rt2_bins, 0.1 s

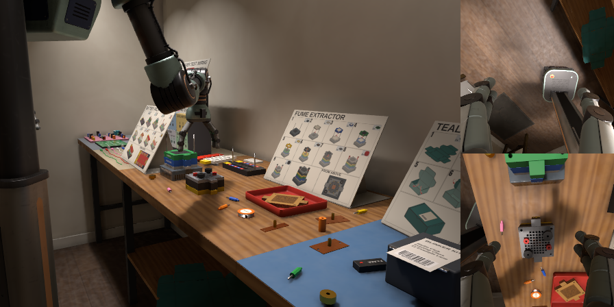R 436 -334 149, 0 0 -100, 63 -78 0, 120, tips 0 -69 146, 12 68 147, -12 68 147. L 367 309 222, 0 0 -100, 0 -100 0, 126, tips 0 75 145, 12 -74 147, -12 -74 147. Base. Camera -797 -615 350, 97 13 -18, 14 -99 0

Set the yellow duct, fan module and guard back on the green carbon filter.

0 121 122 118 128 128 128 12 128 128 128 128 128 128 128 128 128 128 128 128 128 128 128 0 128 128 128 128 128 128 128 128 128 128 128 128
